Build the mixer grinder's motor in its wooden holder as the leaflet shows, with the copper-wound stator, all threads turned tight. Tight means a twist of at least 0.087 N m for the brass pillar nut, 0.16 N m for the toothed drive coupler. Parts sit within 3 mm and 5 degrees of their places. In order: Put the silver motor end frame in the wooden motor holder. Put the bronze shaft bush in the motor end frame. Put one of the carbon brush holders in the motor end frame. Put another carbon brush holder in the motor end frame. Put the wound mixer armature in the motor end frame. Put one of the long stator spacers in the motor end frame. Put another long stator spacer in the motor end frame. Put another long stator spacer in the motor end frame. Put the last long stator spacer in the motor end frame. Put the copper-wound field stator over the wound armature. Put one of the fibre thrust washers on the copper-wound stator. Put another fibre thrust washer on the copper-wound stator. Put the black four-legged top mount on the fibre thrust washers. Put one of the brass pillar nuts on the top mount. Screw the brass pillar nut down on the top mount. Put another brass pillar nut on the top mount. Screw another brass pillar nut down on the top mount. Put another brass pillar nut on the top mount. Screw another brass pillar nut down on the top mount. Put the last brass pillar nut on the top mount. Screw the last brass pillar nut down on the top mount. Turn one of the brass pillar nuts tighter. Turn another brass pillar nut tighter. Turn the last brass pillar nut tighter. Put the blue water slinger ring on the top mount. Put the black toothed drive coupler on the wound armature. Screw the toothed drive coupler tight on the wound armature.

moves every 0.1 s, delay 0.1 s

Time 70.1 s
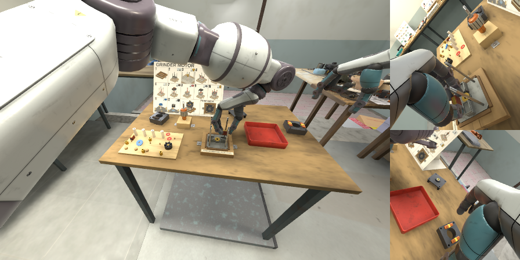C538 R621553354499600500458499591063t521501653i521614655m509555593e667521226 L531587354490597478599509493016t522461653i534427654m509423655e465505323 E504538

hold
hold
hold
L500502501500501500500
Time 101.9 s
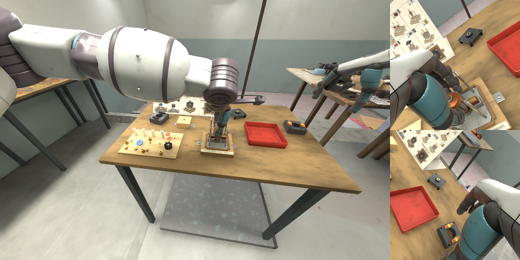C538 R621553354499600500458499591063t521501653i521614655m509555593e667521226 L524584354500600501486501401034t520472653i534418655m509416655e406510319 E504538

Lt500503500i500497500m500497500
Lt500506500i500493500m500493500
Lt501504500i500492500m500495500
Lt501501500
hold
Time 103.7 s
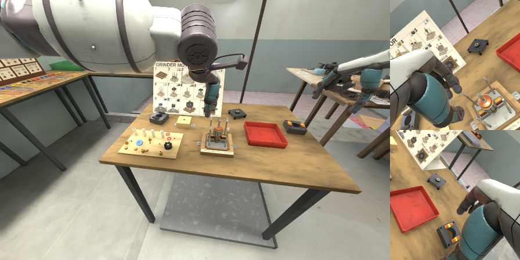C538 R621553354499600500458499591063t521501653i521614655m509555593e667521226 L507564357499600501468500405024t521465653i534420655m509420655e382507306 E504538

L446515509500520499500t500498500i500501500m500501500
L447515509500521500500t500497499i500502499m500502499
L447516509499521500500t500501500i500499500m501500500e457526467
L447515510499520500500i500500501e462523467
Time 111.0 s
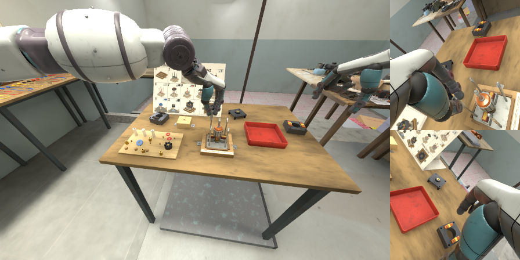C538 R621553354499600500458499591063t521501653i521614655m509555593e667521226 L516570362503600503420504440001t521454653i534434655m509431655e384515310 E504538

L500534500
L500533500
L500530499
L500528499
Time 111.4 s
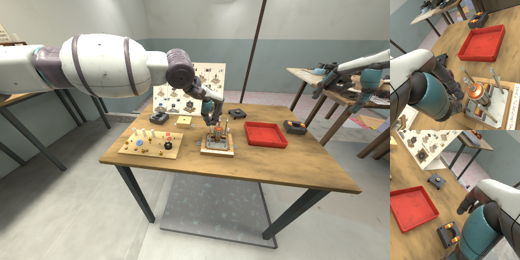C538 R621553354499600500458499591063t521501653i521614655m509555593e667521226 L516583362503600503420504440001t521454653i534434655m509431655e383522311 E504538

L500521500e501508502
L500514500
L500506499t501496499i500500499m499502499
Lt501502500i500494500m500497500
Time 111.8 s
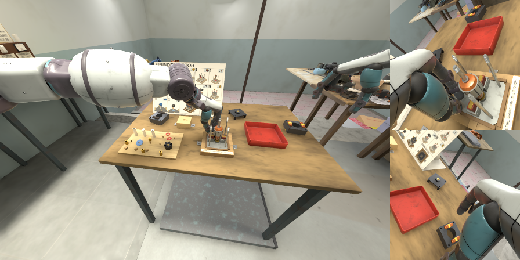C538 R621553354499600500458499591063t521501653i521614655m509555593e667521226 L516589362503600503420504440001t521454653i534433655m509431655e383524312 E504538

Lt500506500i501489501m500494500
Lt500507500i500492500m500494500
Li500495500m500495500
Lt500502500i499499499m500498500
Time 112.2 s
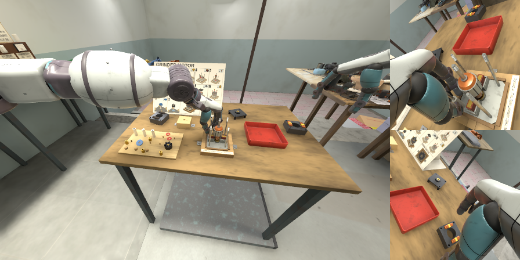C538 R621553354499600500458499591063t521501653i521614655m509555593e667521226 L516589362503600503420504440015t521460653i534424655m509424655e383525312 E504538

hold
Li500501500
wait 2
L500494500
L500485500
L500471501
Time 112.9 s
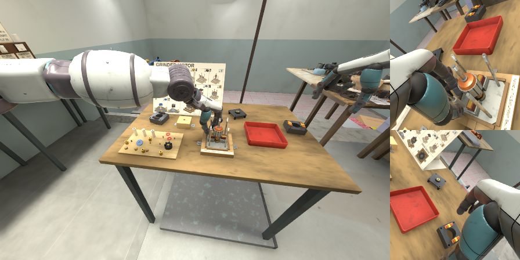C538 R621553354499600500458499591063t521501653i521614655m509555593e667521226 L516588362503600503420504440015t521460653i534425655m509424655e383523312 E504538

L500460500t500502500i500498500m500499500e501479496
L499453500i500497500m500498500e501476495
L497453500e498480494
L488465501500501501500e493487492
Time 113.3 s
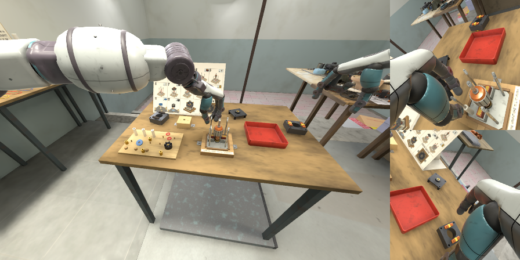C538 R621553354499600500458499591063t521501653i521614655m509555593e667521226 L516571362503600503420505440019t521462653i534423655m509423655e383515310 E504538

L477481502500502501500e484494488
L463497503499504501500e474507484
L454506504499505500500e466514479
L449512503499505500500e465518477
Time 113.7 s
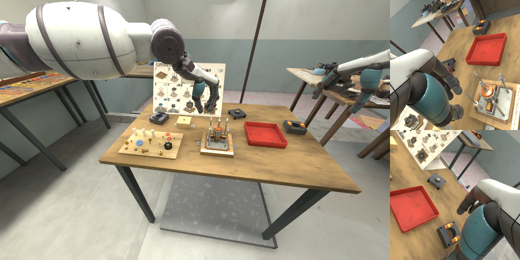C538 R621553354499600500458499591063t521501653i521614655m509555593e667521226 L504564363502600503418503443020t521462653i534422655m509422655e373517303 E504538

L449512503499505501500e467516476
L449513503499506502500e471516477
L449512504499507502500e473516477
L449512504499507501500e474517476
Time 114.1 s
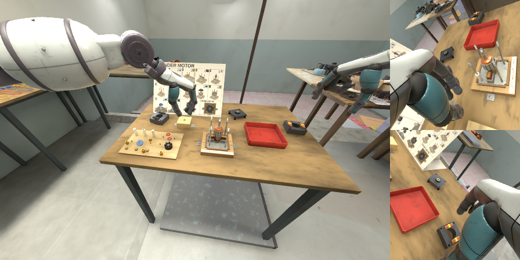C538 R621553354499600500458499591063t521501653i521614655m509555593e667521226 L483570364501600502413502450020t521462653i534422655m509422655e359524293 E504538

L449512503499506501500e475515475
L448513503499505501500e478513476
L450513504499505501500e481512478
L459519503499504501500e485513482
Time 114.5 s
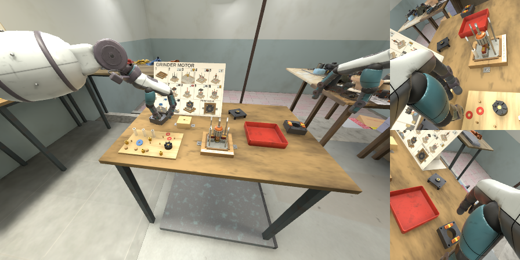C538 R621553354499600500458499591063t521501653i521614655m509555593e667521226 L461574366501600501409501458020t521462653i534422655m509422655e349530282 E504538

L470525502499503501500e490512488
L483523501499502501500e494507492
Re500499501 L493518501
L499509500
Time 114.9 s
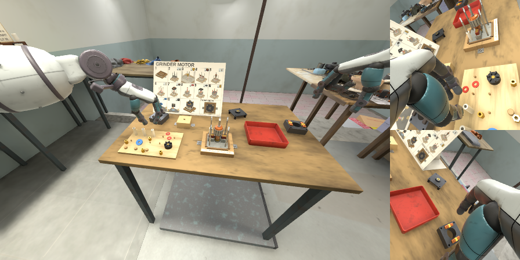C538 R621553354499600500458499591063t521501653i521614655m509555593e667521226 L450584367500600500407500462020t521462653i534422655m509422655e346535278 E504538

hold
hold
hold
L501504499
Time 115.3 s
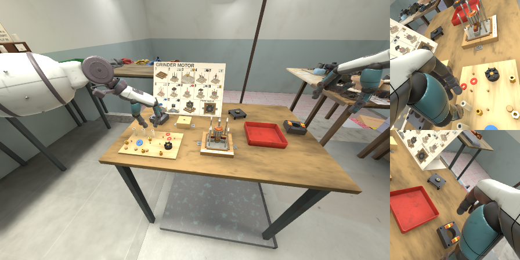C538 R621553354499600500458499591063t521501653i521614655m509555593e667522226 L450585366500600500407500462020t521462653i534422655m509422655e346535278 E504538

L501509498
L502514498
L501516498e500502500
L501514499
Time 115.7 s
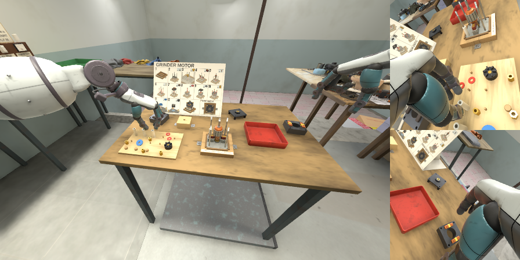C538 R621553354499600500458499591063t521501653i521614655m509555593e667522226 L451589366500600500407500462020t521462653i534422655m509422655e346536278 E504538

L500510500
L500505500
hold
hold
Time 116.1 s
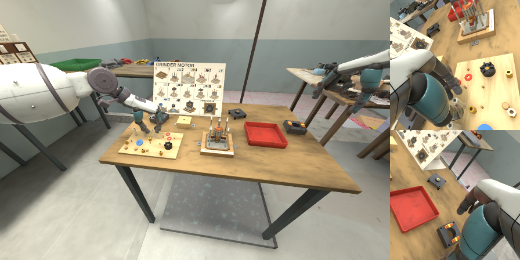C538 R621553354499600500458499591063t521501653i521614655m509555593e667521226 L451593366500600500407500462020t521462653i534422655m509422655e346537278 E504538

Lt500496500i500504500m500504500
Lt500495500i500505500m500506500
Lt500495500i500505500
Lt500496500i500506500m500506500
Lt500496500i500506500m500506500
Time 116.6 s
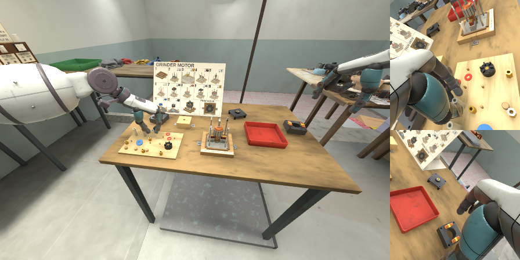C538 R621553354499600500458499591063t521501653i521614655m509555593e667521226 L451593366500600500407500462010t521457653i534427655m509427655e346537278 E504538

Lt500496500i500506500m500506500
Lt500496500i500506500m500506500
Lt500498499i500501499m500502499
Lt501494498i499502499m499502498
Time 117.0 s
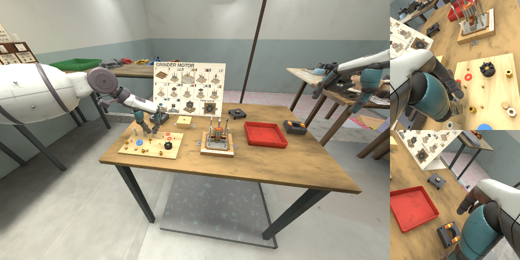C538 R621553354499600500458499591063t521501653i521614655m509555593e667521226 L451593366500600500407500462003t521455654i534433655m509432656e346537278 E504538

Lt501492497i499501498m499502497
Lt501491498i499503499m499504498
Lt500494499
Lt500496499
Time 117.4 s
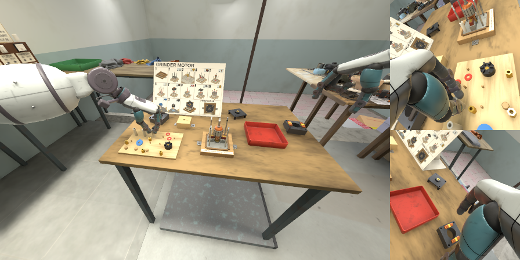C538 R621553354499600500458499591063t521501653i521614655m509555593e667521226 L451593366500600500407500462001t522453653i534432655m509432655e346537278 E504538

hold
Lm500503499
L500496500
L500490500
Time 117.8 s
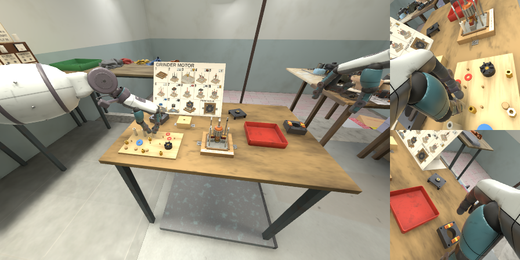C538 R621553354499600500458499591063t521501653i521614655m509555593e667521226 L451593366500600500407500462001t522454653i534433655m509433655e346536278 E504538

L503479499
L509468498
Re500500500 L522465494e508484509
L536472490500501500500e512484515
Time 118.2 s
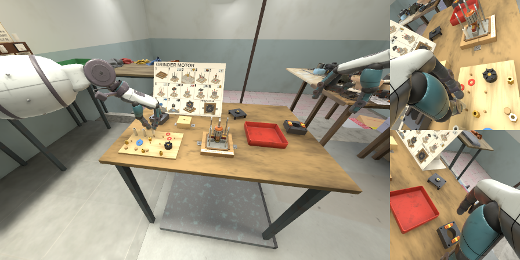C538 R621553354499600500458499591063t521501653i521614655m509555593e667521226 L453583365500600500407500462001t522454653i534433655m509432655e348533280 E504538

L546477488e517484520
L549481487e519487522
L550480487501500499500e521486522
L549483486e523487523
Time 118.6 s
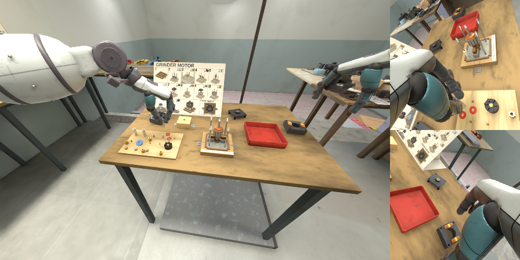C538 R621553354499600500458499591063t521501653i521614655m509555593e667522226 L472574360500600500407500463001t522454653i534433655m509432655e355527289 E504538

L549481487500500498500e524484522
L550482487500501498500e525485522
L549481487e527484522
L549481487t499495499i500502500e529484522
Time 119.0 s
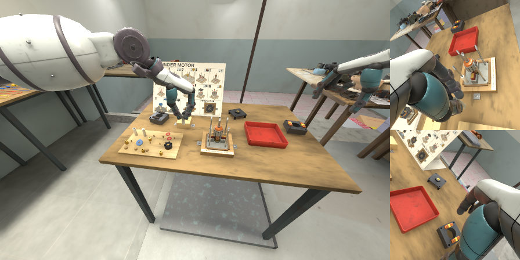C538 R621553354499600500458499591063t521501653i521614655m509555593e667521226 L493565354501600501407501463001t522454653i534433655m509432655e367519298 E504538

L549480486501500498500e530482520
L549483486e532484520
L549481487i499502499e533483519
L547483487500501499500t499495498e536482518
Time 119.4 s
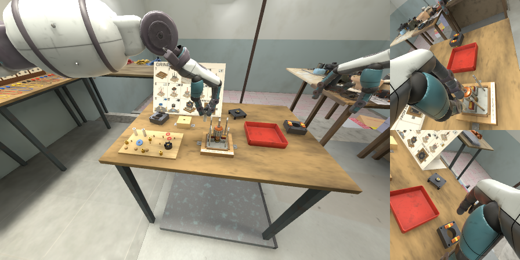C538 R621553354499600500458499591063t521501653i521614655m509555593e667522226 L514557348502600502407503463001t521454653i534433655m509432655e381512307 E504538

L541492489e530485514
L530505492
L517516496
L507518498t500494498m500504498
